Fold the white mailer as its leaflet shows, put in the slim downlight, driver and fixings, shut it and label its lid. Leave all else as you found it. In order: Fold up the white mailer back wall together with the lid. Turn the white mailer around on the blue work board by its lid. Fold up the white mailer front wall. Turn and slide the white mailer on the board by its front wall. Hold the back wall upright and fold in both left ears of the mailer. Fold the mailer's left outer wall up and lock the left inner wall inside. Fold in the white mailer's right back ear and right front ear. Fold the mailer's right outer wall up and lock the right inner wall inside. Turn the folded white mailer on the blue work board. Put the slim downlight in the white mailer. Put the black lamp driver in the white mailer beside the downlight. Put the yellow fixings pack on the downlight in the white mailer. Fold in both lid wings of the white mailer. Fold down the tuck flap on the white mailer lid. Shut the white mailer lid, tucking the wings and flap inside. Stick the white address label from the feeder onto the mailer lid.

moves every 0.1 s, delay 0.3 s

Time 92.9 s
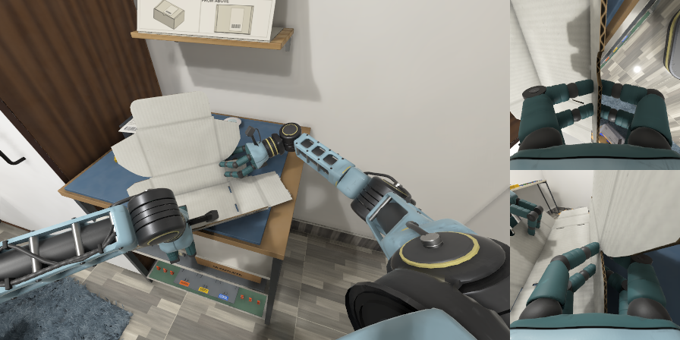C544 R475613369410531470472511595000t519501628i519513630m481508629r481496630e564593320 L453621318486591539532541415000t519506607i519494607m481493607r481506607e400563251 E467543

hold
Lt500491493i500513489m500513490r500486487
L500499499t500497498i500505497m500505497r500495496
L500498498t500501500i500499500m500499500r500501500
L500494497t500503500i500497500m500497500r500503500
Rt499521486m500465472r500537468 L502484493t500505499i500495499m500495499r500505499
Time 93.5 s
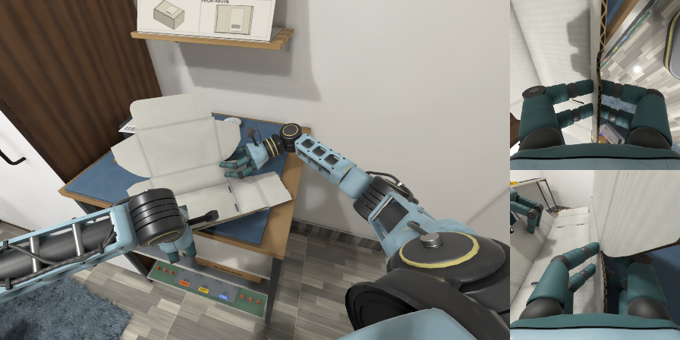C544 R475613369409530470472510595000t519501628i519513630m481508629r481496630e565593320 L453621318486591539532541415000t519506607i519493607m481493607r481506607e400563251 E467543

L503473488t500515500i500483500m500483500r500517500
L504465485t500527510i500472511m500472511r500529510
L505466486t500526517i500473517m500473517r500528517
L504476490t500517513i500482514m500482514r500518514e498487500
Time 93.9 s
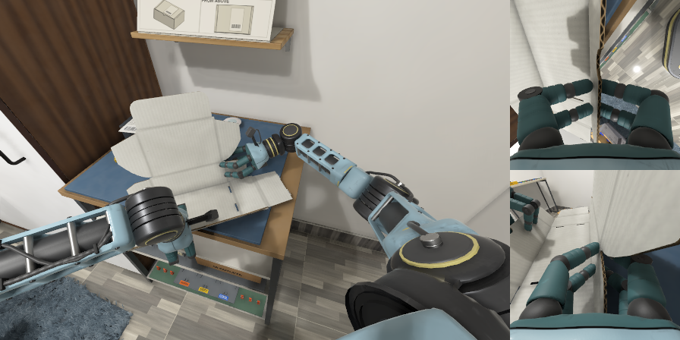C544 R475613369410530470472510595000t519501628i519513630m481508629r481496630e565593320 L454618316487591538532541414006t519511607i519489607m481489607r481511608e399563251 E467543

Lt500508506e499491499
Lt500503502
Lt500501501r500501501
hold
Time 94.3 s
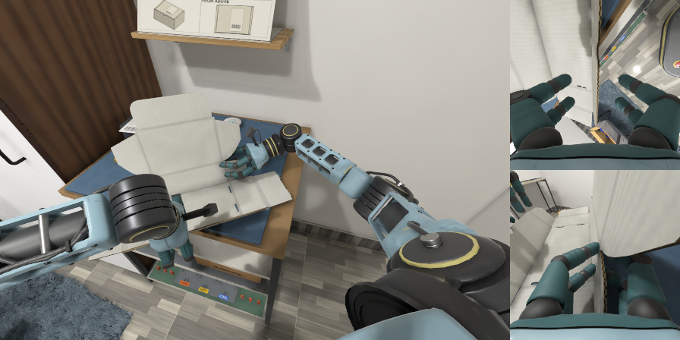C544 R475613369409530470472510595000t519501628i519513630m481508629r481496630e565593320 L455607312487591539532541414062t519539623i519461623m481461623r481539623e398558250 E467543

hold
hold
L500500500
Rt499520487r500537467
L499500501
hold
L500500500
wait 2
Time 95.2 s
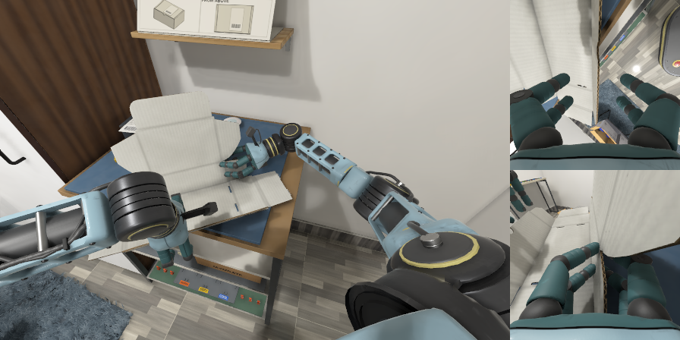C544 R475613369409530470472510595000t519500628i519512630m481508629r481496630e565593320 L455607312487591538532541414065t519541624i519459624m481460624r481541625e398556250 E467543

L482483507504499487500
L463468514507499473500
L445467522509500463500
L436477526509501461500
L432489530508501461500
